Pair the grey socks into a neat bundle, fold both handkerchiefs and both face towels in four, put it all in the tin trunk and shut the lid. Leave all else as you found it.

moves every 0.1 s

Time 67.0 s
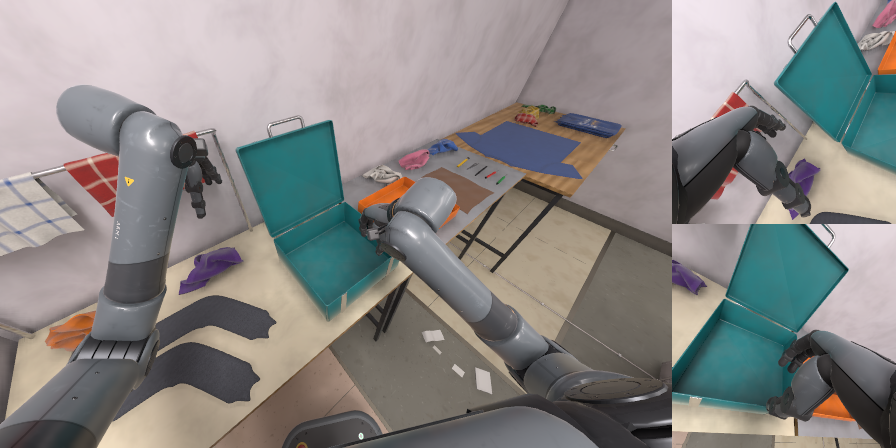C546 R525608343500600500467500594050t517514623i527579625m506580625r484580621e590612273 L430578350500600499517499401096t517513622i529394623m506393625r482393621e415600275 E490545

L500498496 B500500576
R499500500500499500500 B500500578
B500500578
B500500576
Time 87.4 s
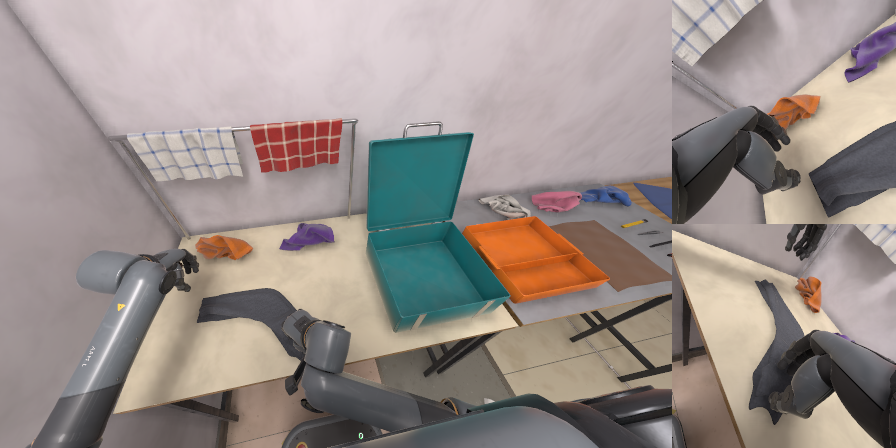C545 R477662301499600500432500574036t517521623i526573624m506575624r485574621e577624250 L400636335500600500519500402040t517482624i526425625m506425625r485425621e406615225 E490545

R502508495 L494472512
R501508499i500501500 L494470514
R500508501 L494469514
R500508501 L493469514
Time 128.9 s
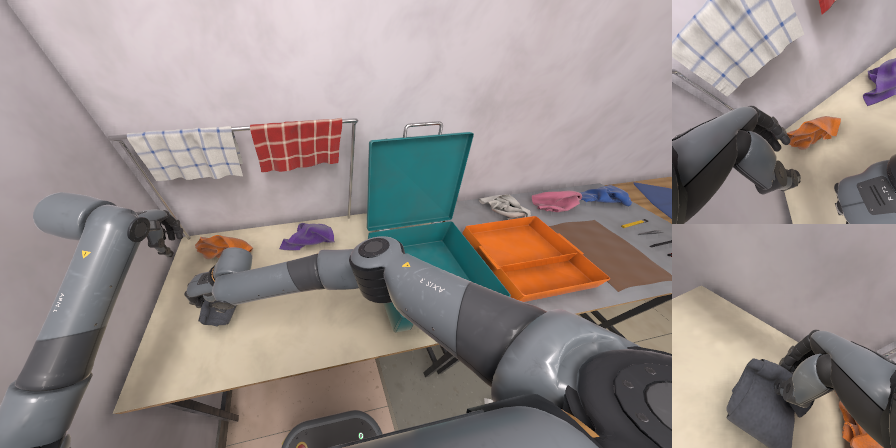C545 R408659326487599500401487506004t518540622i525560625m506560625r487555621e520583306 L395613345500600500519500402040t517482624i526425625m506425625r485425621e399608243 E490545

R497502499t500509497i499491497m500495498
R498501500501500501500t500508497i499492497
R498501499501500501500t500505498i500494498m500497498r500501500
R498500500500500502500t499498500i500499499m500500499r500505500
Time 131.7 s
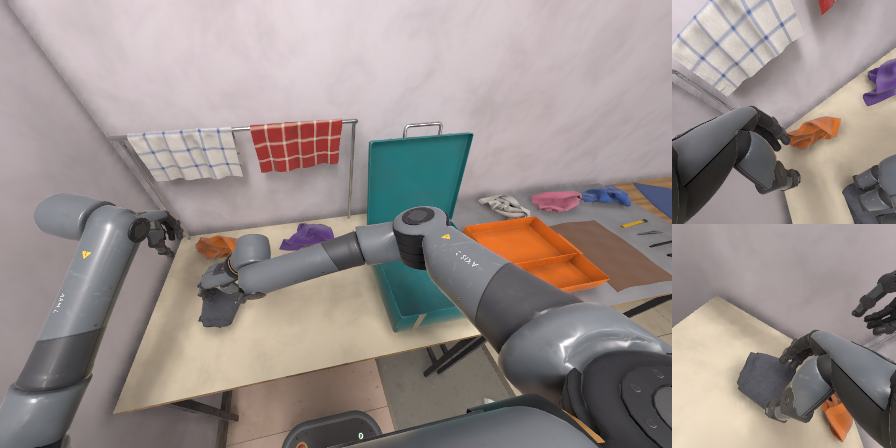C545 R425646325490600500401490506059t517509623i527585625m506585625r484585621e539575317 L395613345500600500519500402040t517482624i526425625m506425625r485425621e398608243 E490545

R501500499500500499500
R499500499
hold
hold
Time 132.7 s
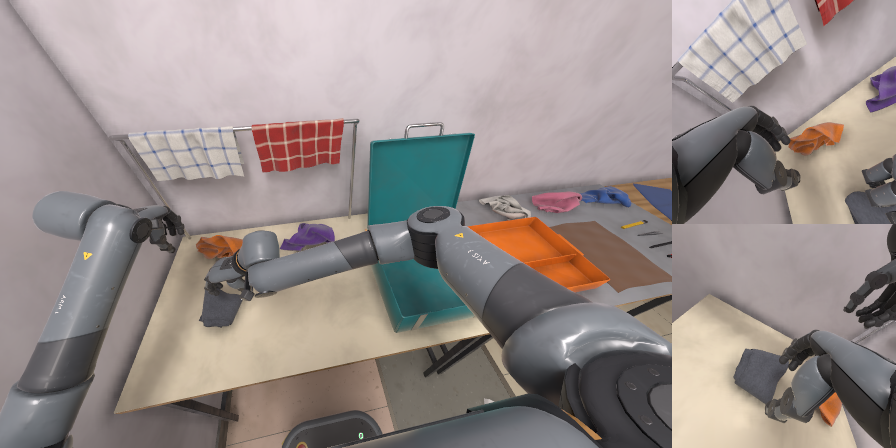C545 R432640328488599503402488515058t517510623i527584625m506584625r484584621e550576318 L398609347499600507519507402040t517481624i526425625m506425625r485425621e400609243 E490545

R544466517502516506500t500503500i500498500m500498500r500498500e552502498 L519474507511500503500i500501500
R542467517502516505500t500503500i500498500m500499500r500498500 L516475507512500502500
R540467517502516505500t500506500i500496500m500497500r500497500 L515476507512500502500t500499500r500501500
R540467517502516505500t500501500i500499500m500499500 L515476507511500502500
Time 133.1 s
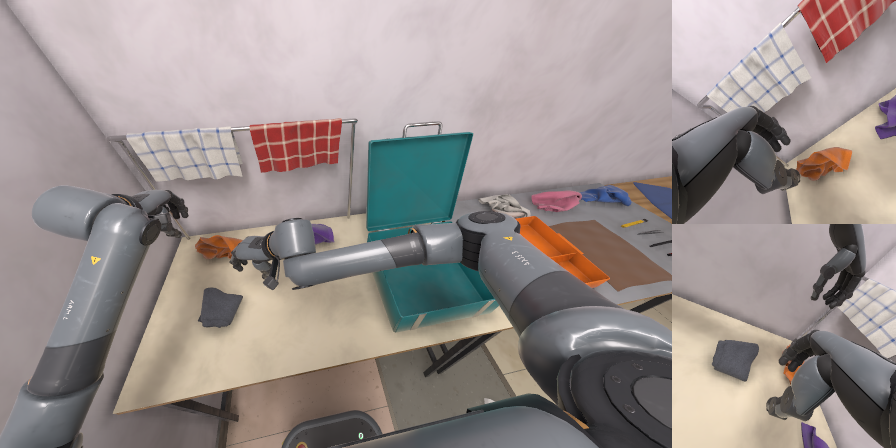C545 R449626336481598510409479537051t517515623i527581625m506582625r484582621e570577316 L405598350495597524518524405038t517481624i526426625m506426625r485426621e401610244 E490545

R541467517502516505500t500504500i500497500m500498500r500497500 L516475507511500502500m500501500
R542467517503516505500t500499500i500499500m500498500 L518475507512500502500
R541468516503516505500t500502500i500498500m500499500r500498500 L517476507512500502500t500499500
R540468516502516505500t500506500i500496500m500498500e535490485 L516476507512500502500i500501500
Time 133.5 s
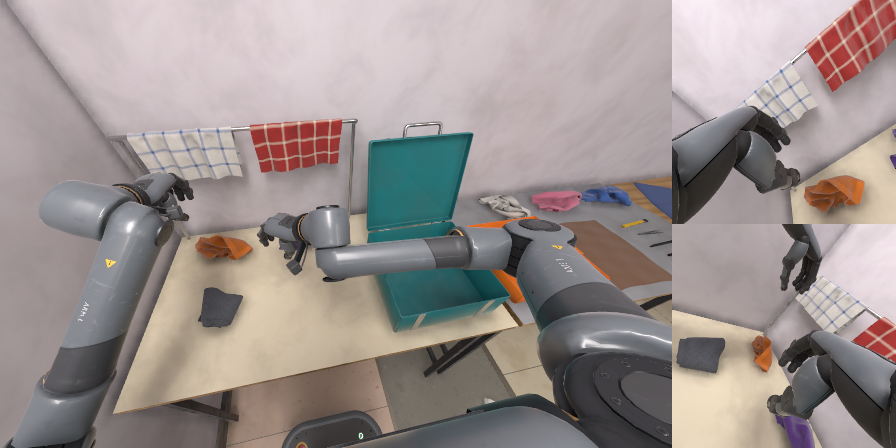C545 R464614342477596517420471554047t517516624i526579625m506580625r485579621e586576310 L411588354493592538517539409037t517480624i526426625m506427625r485426621e403611246 E490545

R538468518502516505500t500499500i500499500m500499500r500498500e531486486 L516477507511501502500
R530468522504514505500t500503500i500498500m500498500 L518480511510500502500
R521469527506512504500t500498500m500497500r500498500 L521483515510500502500r500501500
R517470530506511503500t500502500m500499500 L522486517510500502500
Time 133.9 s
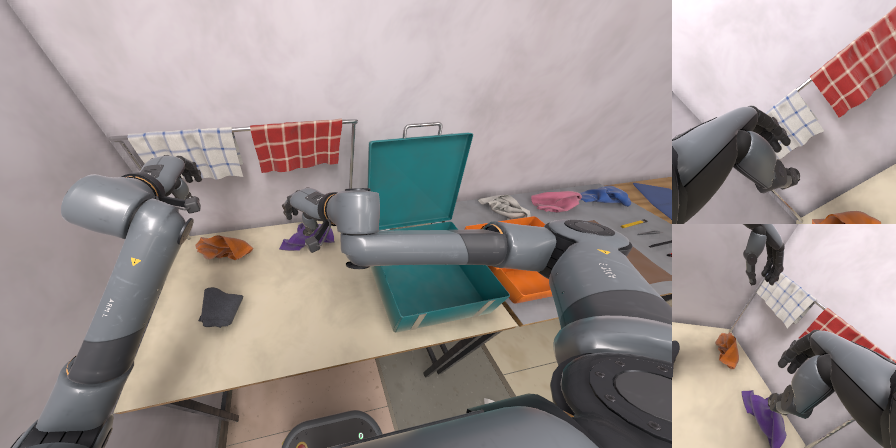C545 R479600351474593527437463568042t517519624i526577625m506579625r485577621e596571306 L419579358490585552516553417036t517480624i526427625m506427625r485426621e406612251 E490545

R515470530506510503500t500506499i500496499m500498499r500498500 L522486518510500502500
R515470529506510504500t500501500i500499500m500499500 L522486517509500502500
R516469529506510504500t500503500i500498500m500498500r500498500 L522486516510500502500m500501500
R516469529506511504500t500498500e502489502 L522486516510500501500
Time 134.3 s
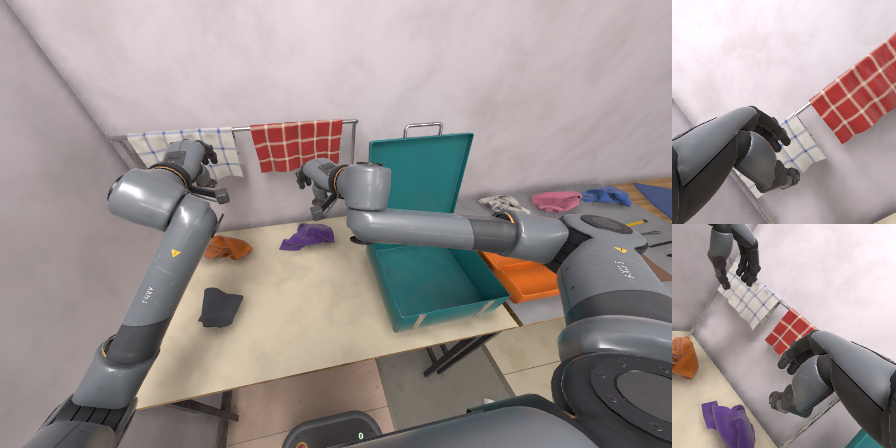C545 R487585366475588540451453573037t517522623i526574624m506576624r485575621e598568305 L430572367487575565514566427036t517480624i526427625m506427625r485427621e411612257 E490545

R516470529506511504500t500501500r500498500e500490503 L523486517510500501500
R515470529506510503500t500505499i500497500m500499500 L522486517510500502500
R515470529506510503500t500499500i500501500r500498500 L521486517509500502500t499499500i500501500
R515470529507511504500t500502500i500499500m500499500r500499500 L522486517509501502500
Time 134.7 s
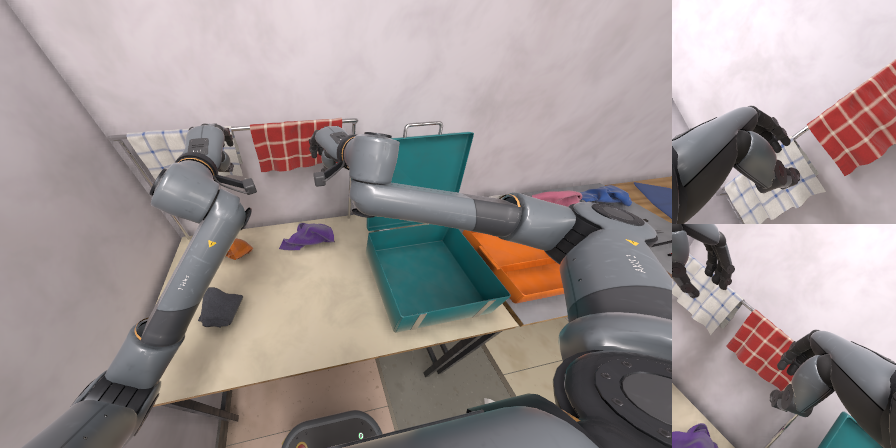C545 R493571379478583551466444575033t517524623i526572624m506575624r485573621e597564307 L439565375485565575512576437035t517479624i526427625m506428625r485427621e417611263 E490545

R515471529506510504500t500498500m500498500r500499500 L521486517509501502500i500499500r500501500e511496513
R510478528505508502500t500501500m500499500 L516491519508500501500i500501500e509495512
R505486527503506501500t500505500i500497500m500499500 L510495521506500501500t500499500m500501500
R502490527503505501500t500499500i500501500 L506497522504500501500
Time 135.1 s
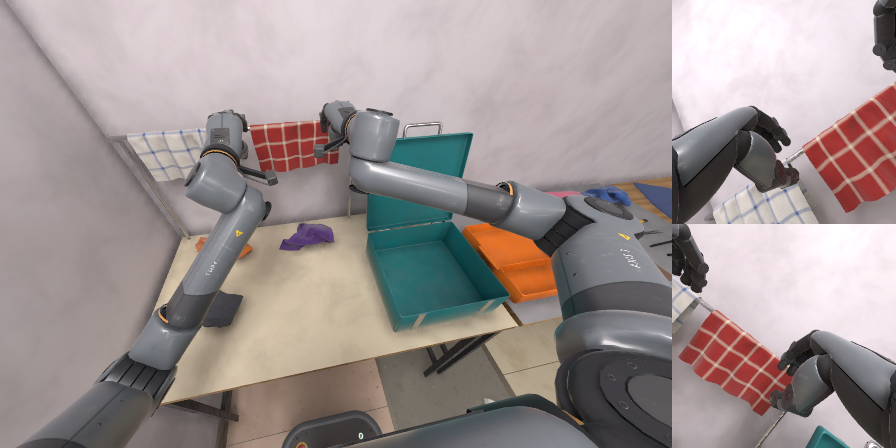C545 R498563390481578559476438575033t517523623i526572624m506573624r485572621e593563310 L446561382484556581510583445034t517479624i526428625m506428625r485428621e421610269 E490545

R502490528503505501500t500503500i500498500m500498500 L505497522504500500500
R502490527503505500500t500497500i500501500 L506497521504500500500
R503489526502504500500e488493508 L506497521504500501500
R503489526502504501500i500501500 L506497521505500501500
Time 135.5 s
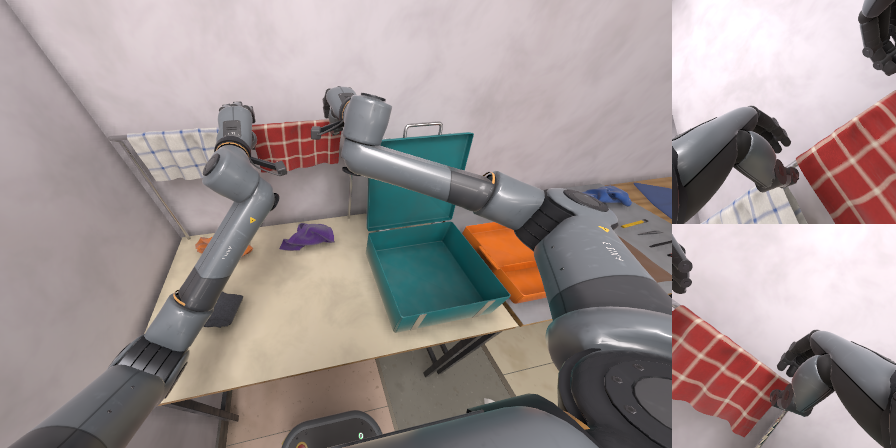C545 R499557404485576563483435574031t517524623i526571624m506572624r485572621e588562313 L449559393483551585509586450033t517478624i526429625m506429625r485428621e425607274 E490545

R503490525502505501500 L506497519504501500500
R501495515 L503498512502500500500
R500497505 L501499504501500500500
R500499499501500500500
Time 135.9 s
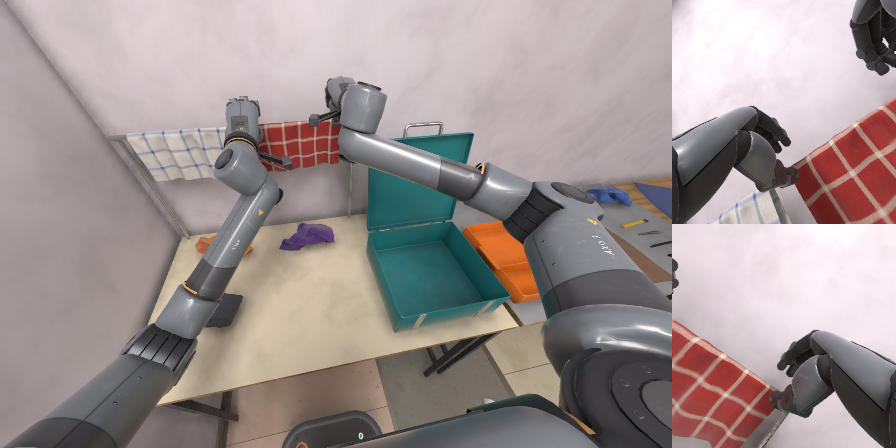C545 R500555411488575565486434574032t517523623i526571624m506571624r485572621e584561315 L450558398483547586509588453033t517478624i526429625m506429625r485428621e428605277 E490545

hold
R500500499
R500501501 L500501501
R500504504 L500503504
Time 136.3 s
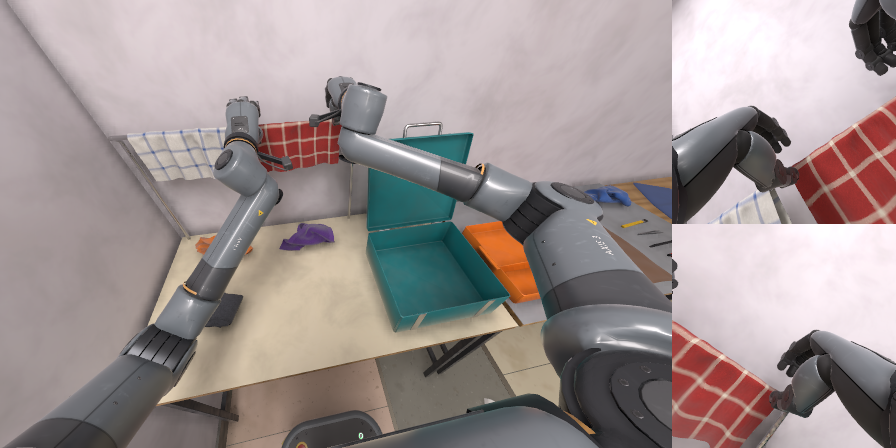C545 R500555411487574566486433573032t517523623i526571624m506571624r485572621e584561316 L450558398484547587509588454033t517478624i526429625m506429625r485428621e428606277 E490545

R500507506 L501505507
R501509507 L501506508
R501509507 L501506508
R500508507 L501506508
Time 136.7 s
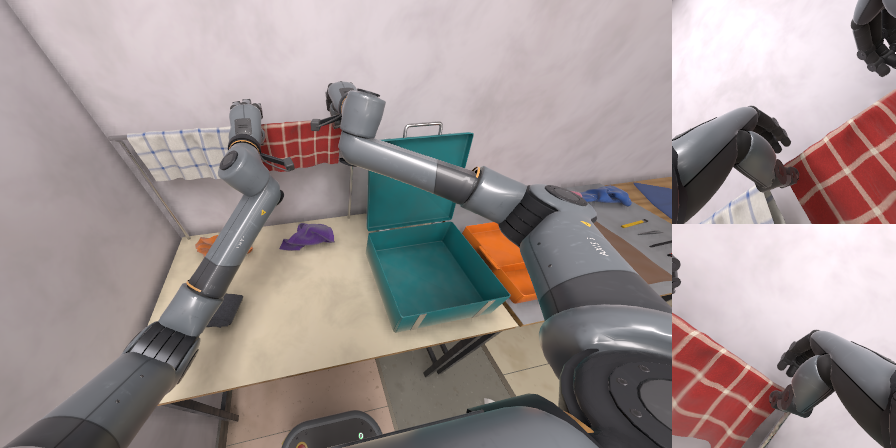C545 R500558413487575565486433573032t517523623i526571624m506571624r485572621e583563316 L451561401484547587509588454033t517478624i526429625m506429625r485428621e429605278 E490545

R500507507 L501506508
R500507506 L500505507
R500506505 L500503506
R499505504 L499503505
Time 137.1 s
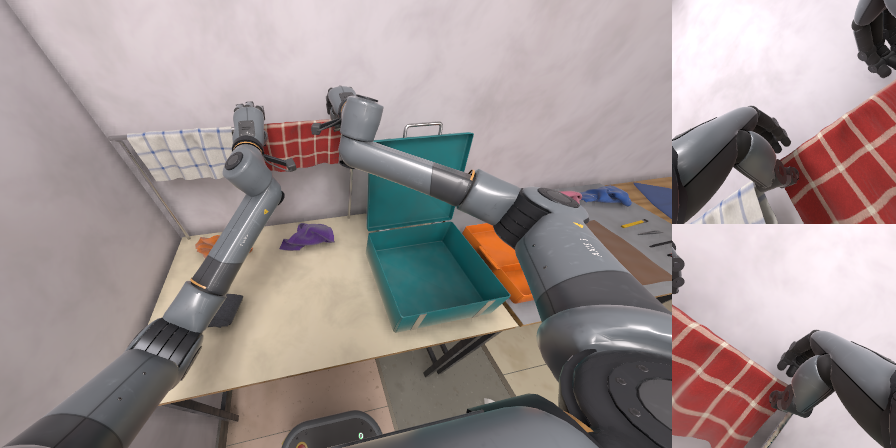C545 R500561416487575565486433573032t517523623i526571624m506571624r485572621e582564316 L451563404484547587509588454033t517478624i526429625m506429625r485428621e430604279 E490545

R499504504 L499503505
R500504504 L498503505
R499505504 L499502505
R499504503 L499502504
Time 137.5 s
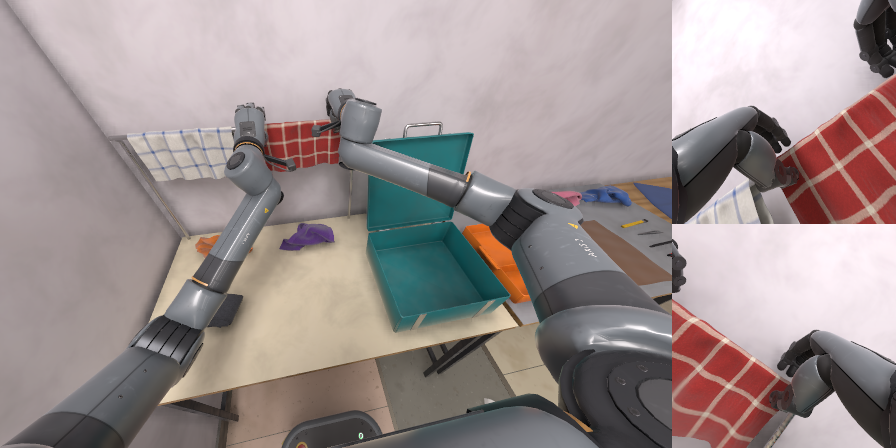C545 R500563418488574566486433573032t517523623i526571624m506571624r485572621e580565316 L451564407484547587509588454033t517478624i526429625m506429625r485428621e431604280 E490545

L499501502
R500500501 L499500501
R500501500 L500500501
hold
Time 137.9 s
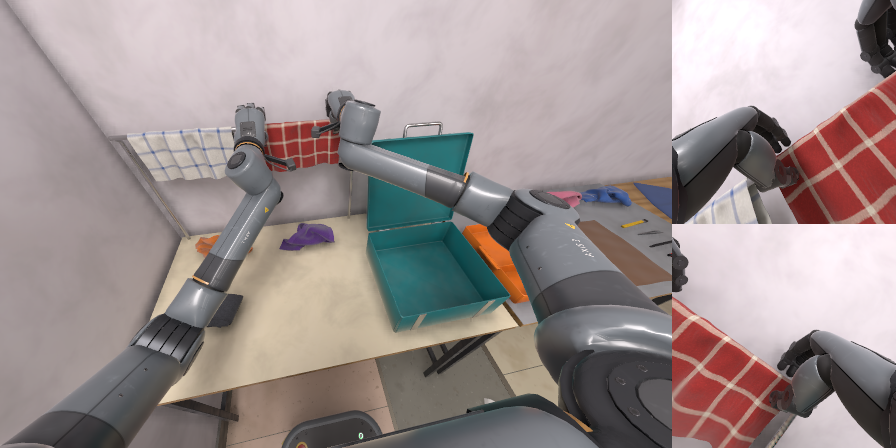C545 R500564419487574566486433573032t517523623i526571624m506571624r485572621e580565316 L450565408484547587509588454033t517478624i526429625m506429625r485428621e431603281 E490545

R500500500
hold
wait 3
R500500501r500497500 L500500501t500497499r500503500
R499501502t500504500i500498500m500499500r500495500 L499501502t501493499i500503500m500502500r500505500
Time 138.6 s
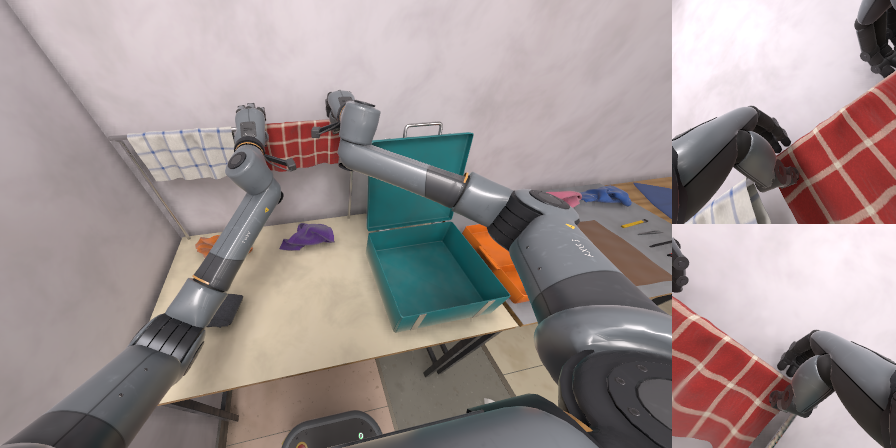C545 R500564419487574566486433573032t517523623i526571624m506571624r485572621e580565316 L450565408484547587509588454033t517478624i526429625m506429625r485428621e431603281 E490545

R499502502t500501500i500499500m500498500r500498500 L499501503t500496500i500504500m500504500
R499501502i500499500r500497500 Lt500498500i500501500m500501500r500504500
Rt500502500i500499500r500497500 L500500501i500501500m500502500r500501500
R500500500t500501500m500498500r500499500 Lt500498500i500501500r500504500
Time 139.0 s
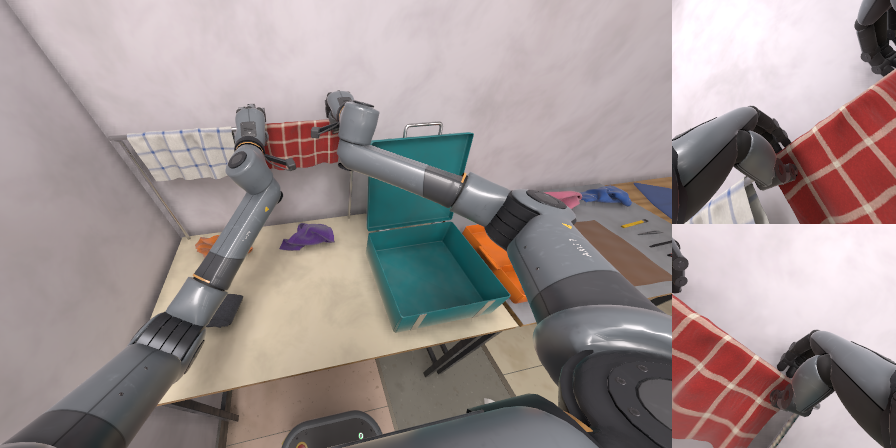C545 R499564420487575566486433573029t517524623i526570624m506570624r486567621e579566317 L450565409484547587509588454025t517473623i525431625m506431625r486434621e431603281 E490545

Rm500499500r500498500 Lt500495499i500504499m500502499
Rt500504500i500498500m500499500r500498500 Lt500499500i500503500m500503500r500501500
Rt500503500i500496500m500497500r500499500 Lt500498500i500501500m500501500r500502500
Lt500501501m500501501r500498500
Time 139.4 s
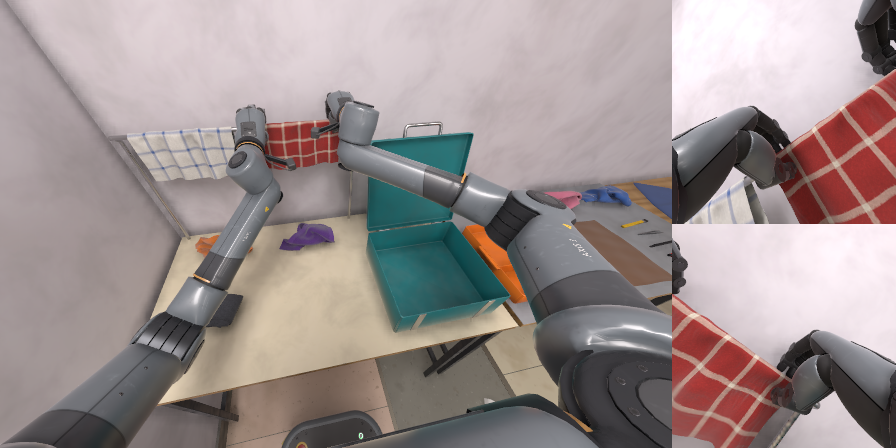C545 R499565420487574566486433573024t517528623i525568624m506568624r486565621e579566317 L450565409484547587509588454020t517471623i525434624m506434624r486436621e431603281 E490545

Rt500502500i500499500m500499500r500498500 Lt500499500i500501500m500501500r500502500
Rt500500501i500499500m500499500r500501500 Lt500495499i500503500m500502500r500503500
Rt500502500i500499500r500496500 Lt500501500i500501500m500501500r500499500
Rt500501500m500498500r500499500 Lt500501500i500501500m500502500r500499500
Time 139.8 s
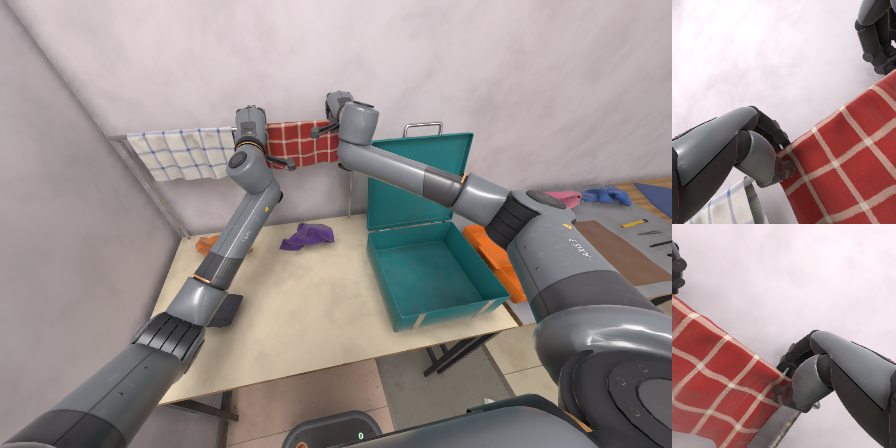C545 R499565420487574566486433573021t517529624i525566624m506566624r486564621e579566317 L450565409484547587509588454016t517468623i525436624m506435625r486437621e431603281 E490545

Rt500503499m500499500r500496500 Lt500499500r500501499
Rt500506499i500498500m500499500 Lt500494498i500503499m500502499
Rt500499500i500501500m500501500r500500499
Rt500502500i500499500m500499500r500499500 Lt500496499
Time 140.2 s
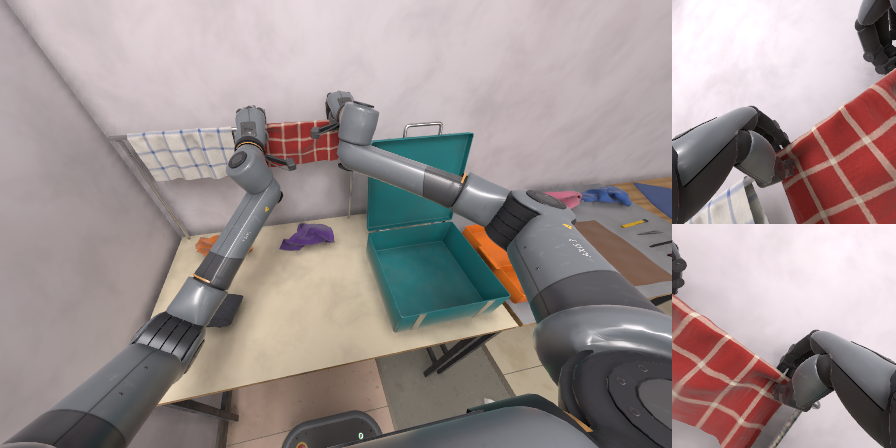C545 R499565420487574566486433573016t517532623i525564624m506565624r486561621e579566317 L450565409484547587509588454012t517466622i525437624m506437624r486437621e431603281 E490545

Rt500498500i500499500r500503500
Rt500502500r500499500 Li500502500
Rt500500501m500499500r500500501
Rt500501500r500497500
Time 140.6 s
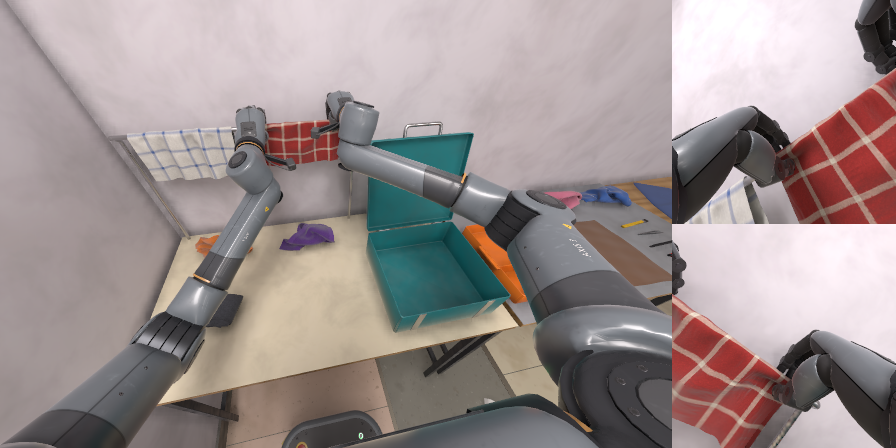C545 R499565420487574566486433573015t517532623i525563624m506564624r486561621e579566317 L450565409484547587509588454012t517466622i525437624m506437624r486437621e431603281 E490545

Rt500504499i500497500m500498500r500497500
Rt500503500i500496500m500496500r500499500
Rt499500500i500501500m500501500r500499500
Rt500505499i500499500m500499500r500498500
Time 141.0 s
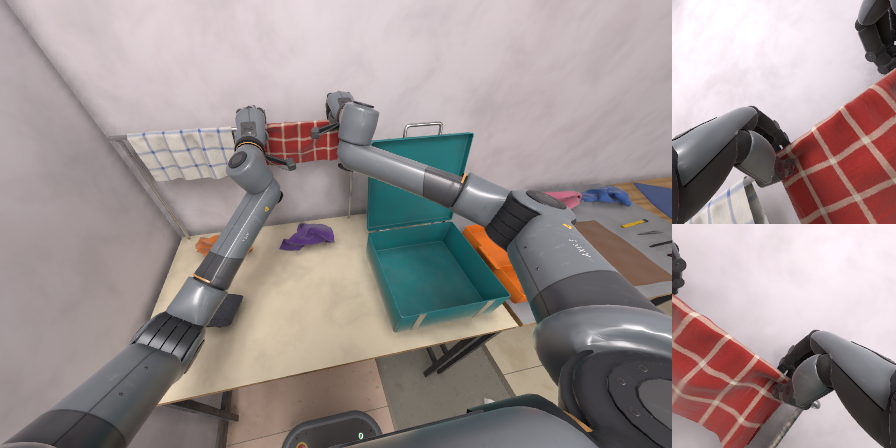C545 R499565420487574566486433573012t517533624i525561624m506561624r486559621e579566317 L450565409484547587509588454012t517466622i525437624m506437624r486437621e431603281 E490545

Rt501507498i500497499m500499499r500497500
hold
Rm500499500
hold
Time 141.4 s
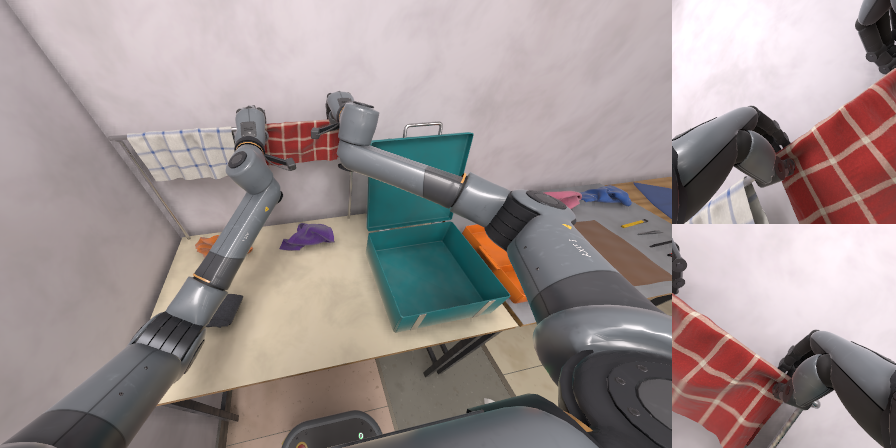C545 R499565420487575566486433573009t517534623i525559624m506560624r486558622e579566317 L450565409484547587509588454012t517466622i525437624m506437624r486437621e431603281 E490545

hold
hold
hold
hold
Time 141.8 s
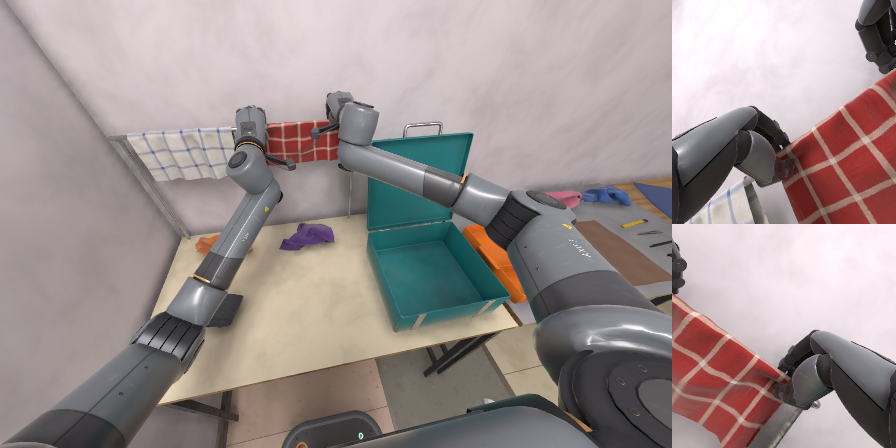C545 R499565420487574566486433573009t517534623i525559624m506560624r486558622e579566317 L450565409484547587509588454012t517466622i525437624m506437624r486437621e431603281 E490545

hold
hold
hold
hold
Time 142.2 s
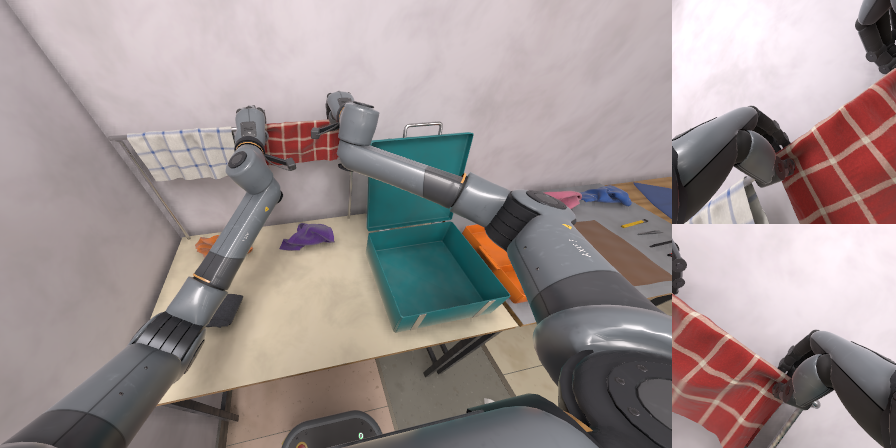C545 R499565420487574566486433573009t517534623i525559624m506560624r486558622e579566317 L450565409484547587509588454012t517466622i525437624m506437624r486437621e431603281 E490545

hold
R500498500t501510497i500498499m500499499 L500499499t501494499i500504499m500502500
R500498499 L500499498
R501497499 L500499498t501493498m500503499
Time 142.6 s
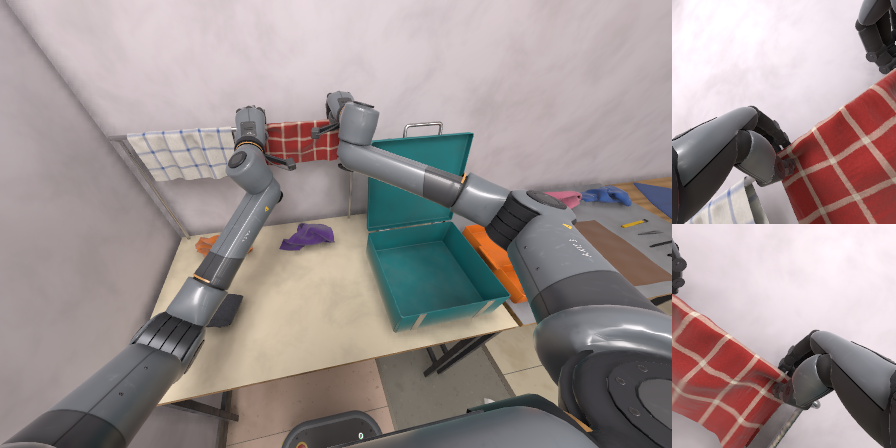C545 R499565420487575565486433573009t517534623i525558623m506559623r486558622e579566316 L450565409484547587509588454012t517465623i525437624m506437625r486437621e431603281 E490545

R501496498t501510497m500499500 L501499497t501493498i500505499
L501498497
R500495497 L501497496
Lt501493498i500506498m500504499
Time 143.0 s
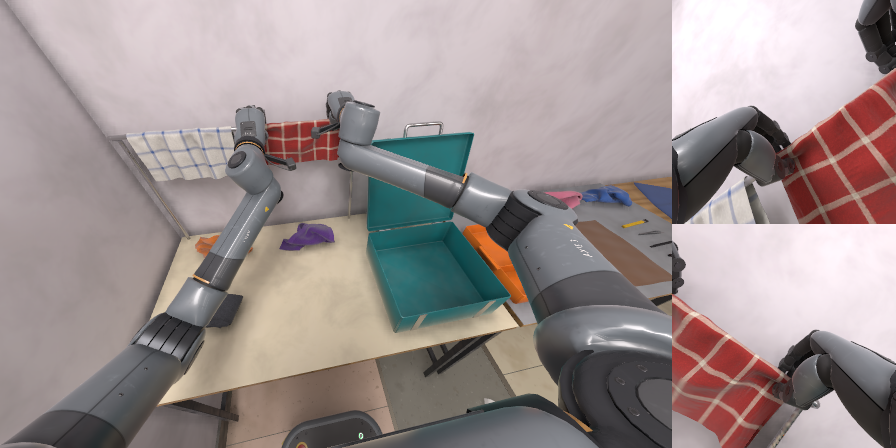C545 R500565419487575565486433573009t517534623i525558623m506559623r486558622e580566316 L450565408484547587509588453012t517465622i525437625m506436625r486437621e431603280 E490545

R501494496 L501497496
L501497495
R501494495e503495500 L501497494
L501497494
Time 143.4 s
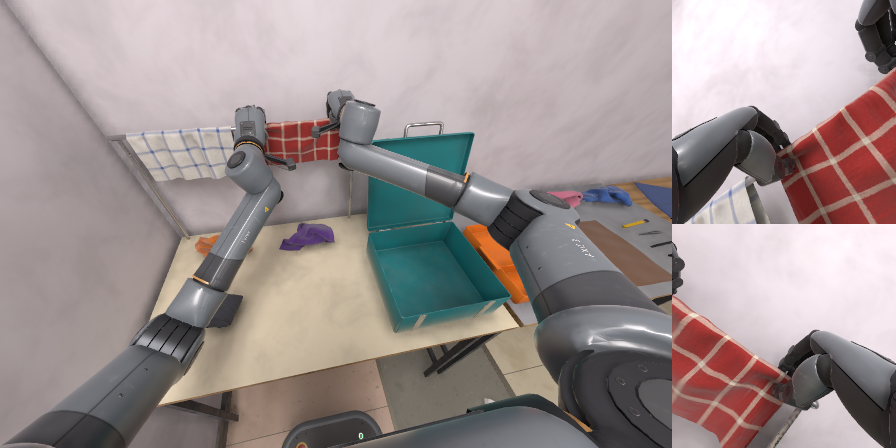C545 R500564418487575565486433573010t517533623i525559623m506559624r486558622e580565315 L450565407484548586509588453012t517464622i525437625m506436625r486437621e431603280 E490545

R500494495r500497499 L501496494
R500494495 L501496494
R500493494 L501496493
R501494495 L501497494
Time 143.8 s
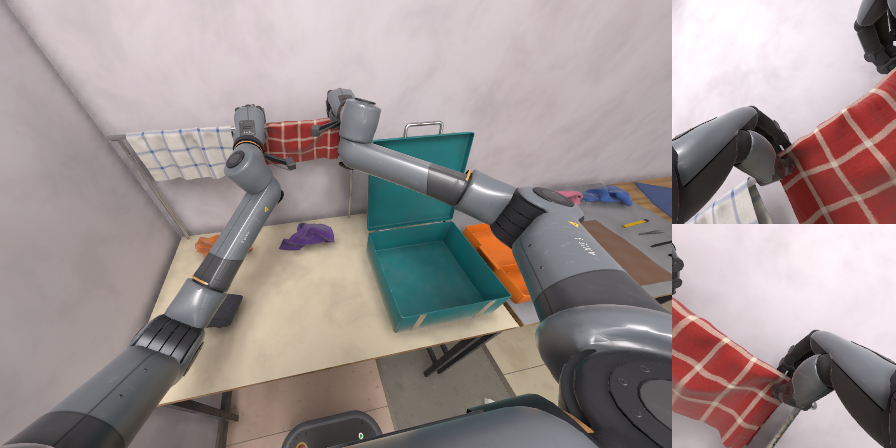C545 R500563418487575566486433573011t517532624i525559623m506560624r486558622e581564316 L451563406484547587509588454009t517463622i525438624m506437625r486438620e431604280 E490545

R501496497
R500499500i500499500 L500500499e497499500
R500502501i500499500 L500500500i500502500e496499499
R500503501 Lm500501500
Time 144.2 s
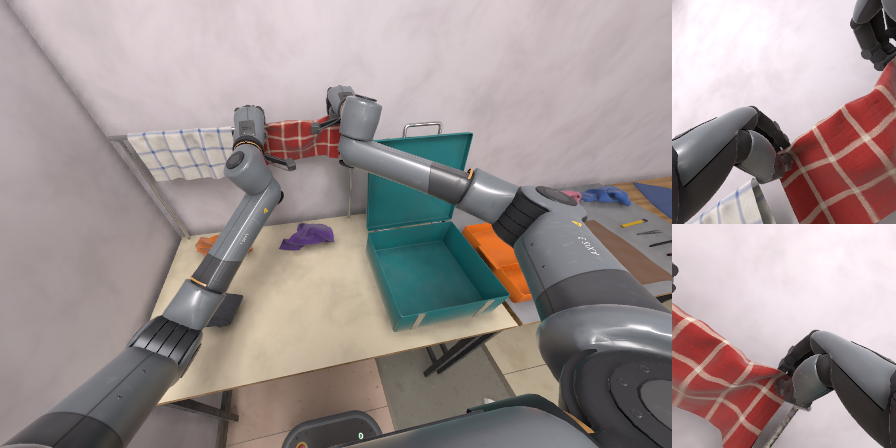C545 R500561417487574566486433573001t517541621i524557623m506559623r487555621e581563317 L451563406484547587509588454001t518459621i525442623m506440624r486438620e430604280 E490545

R500502501 L500499499
R500501500 L501499498t500498500
Lm500501500
R501501499 L500499499i500502500
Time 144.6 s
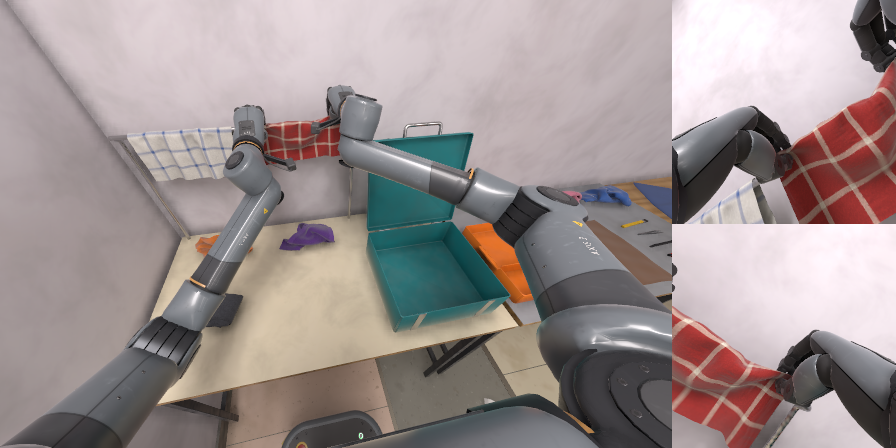C545 R500561417487574566486433573000t517542621i524557623m506559623r487555621e581563316 L451563405484547587509588454000t518458621i524442623m506441624r486438620e430604280 E490545

R501500499 L500499498t500498499m500502499
R501499499 L500499498t500497499i500503499
L500499498
R500499498 L500498498m500501500
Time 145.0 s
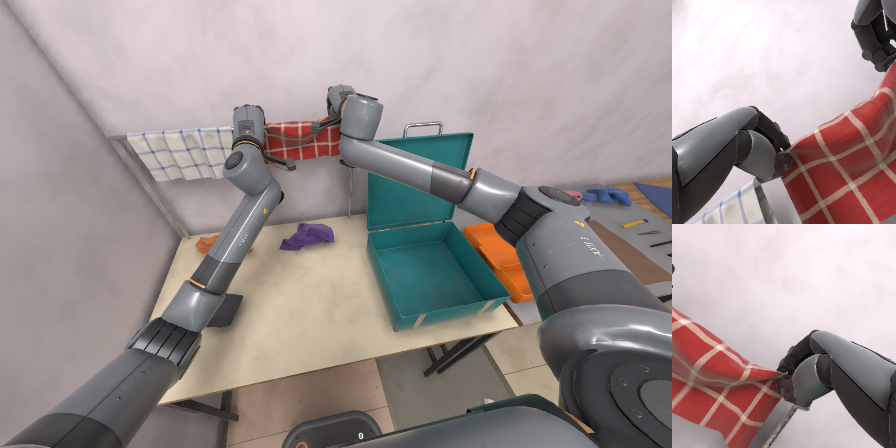C545 R500560416487574566487433573000t517542621i524557623m506559623r487555621e582563316 L451562404484547587509588454000t518458621i524443624m506442623r486438620e430604279 E490545

R500499498 L501499498
hold
hold
hold
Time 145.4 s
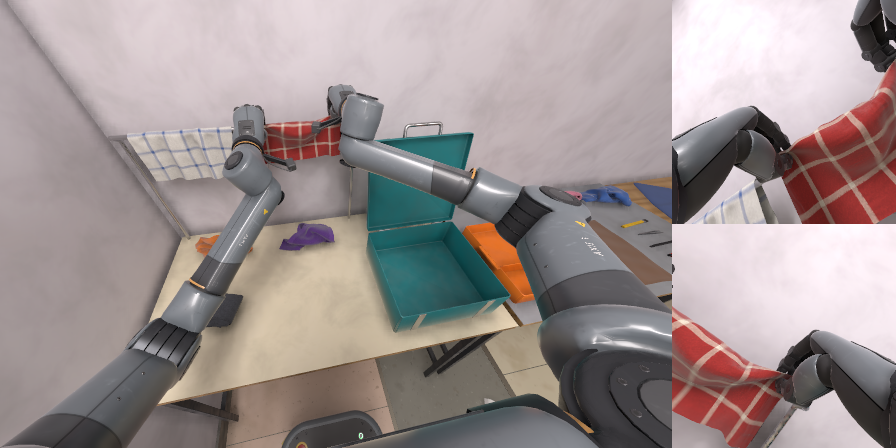C545 R500560416487574566487433573000t517542621i524557623m506559623r487555621e582563316 L451562404484547587509588454000t518458621i524443624m506442624r486438620e430604279 E490545

hold
hold
hold
hold
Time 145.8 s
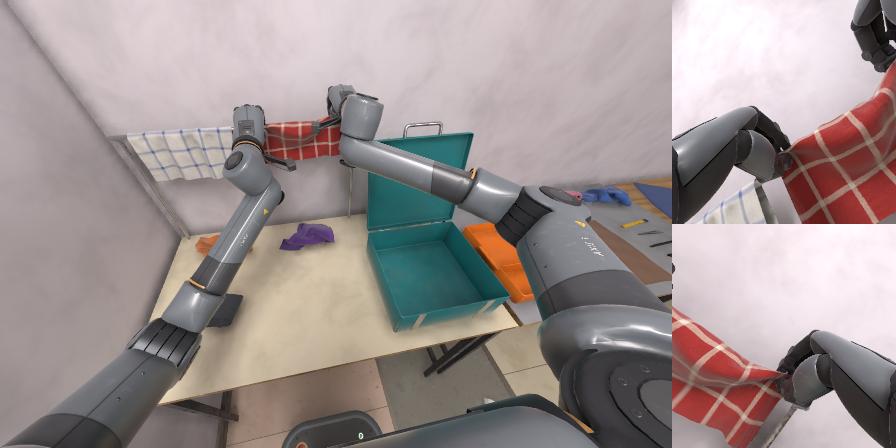C545 R500560416487574566486433573000t517542621i524557623m506559623r487555621e582563316 L451562404484547587509588454000t518458621i524443624m506442624r486438620e430604279 E490545

hold
hold
hold
hold
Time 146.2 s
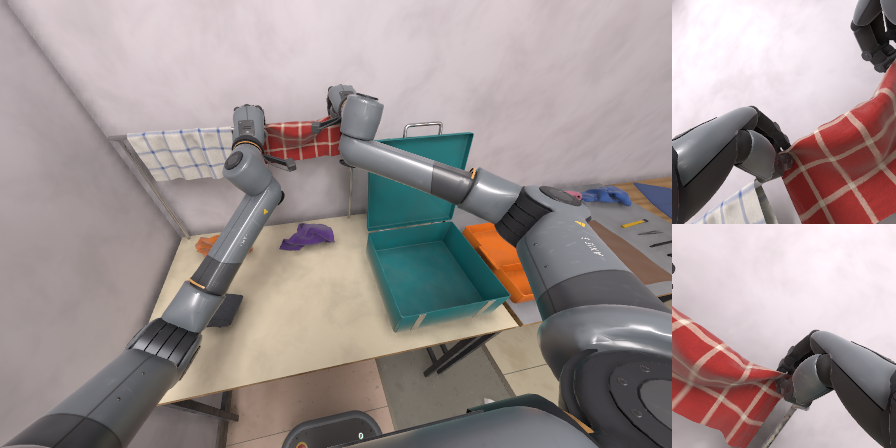C545 R500560416487574566486433573000t517542621i524557623m506559623r487555621e582563316 L451562404484547587509588454000t518458621i524443624m506442624r486438620e430604279 E490545

R500490495t501504499i500498500m500499500 L500489496498500500500t500496499i500504499
R501481490t501505499 L500478493496500499500t500495499m500502500
R502476488i500497499r500499499 L500473490495500499500
R503478488t501505499i500496499m500498500r500498499 L501474490495500499500t501495498i500505498
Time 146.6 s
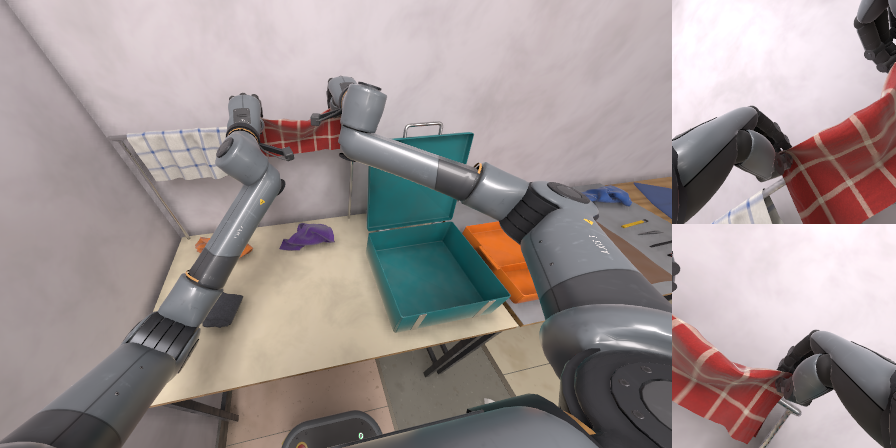C545 R500555413487574566486433573000t518543621i524557624m506558624r487555621e583561316 L451557402484551585510586450000t517457621i524443624m506442624r486438620e429602281 E490545

R502478489r500499500 L501475491494500499500t501494498i500506498m500503499
R501479489e506488498 L501477491494500499500
R502483485t501506498i500494498m500498499 L501481486495500499500
R503488481r500499500 L501485481495500499500
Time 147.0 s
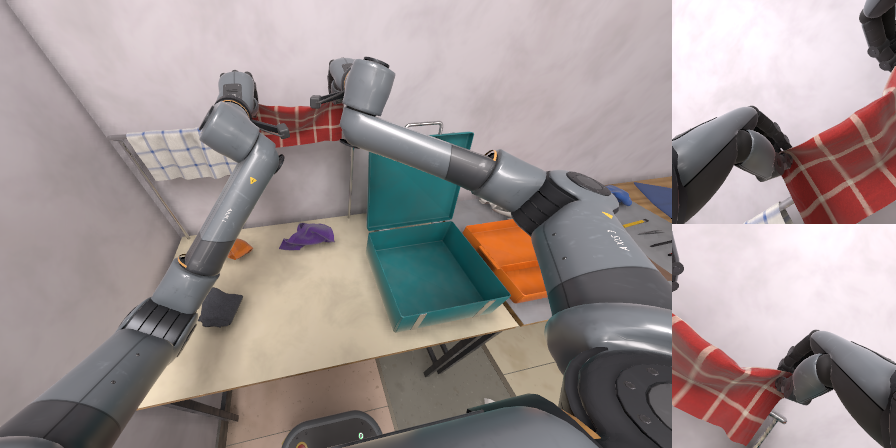C545 R501545407487574566486433573000t518544621i524557624m506557624r487554621e586556315 L452546397485558580511581443000t517457621i524443624m506443624r486438620e428597285 E490545

R503489478 L501488479494500499500
R503489478 L502488479494500499500
R503491479r500499500 L502489480495500499500e498494503
R503493479 L502491480495500499500
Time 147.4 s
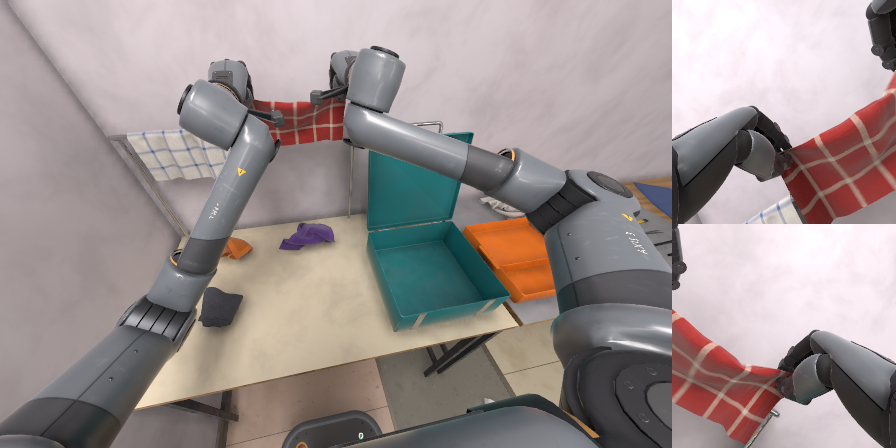C545 R503541398487574566487433573000t518544621i524557624m506556623r487553621e589555313 L452541388486565575512576436000t517457621i524443624m506443624r486438620e428595287 E490545

R502502479499500499500 L501500480494500499500
R501512478497500499500r500499500 L500510479494499499500
R501516477497500499500e509502494 L500516478494499499500
R501517477497500499500e509502494 L500517478493500499500
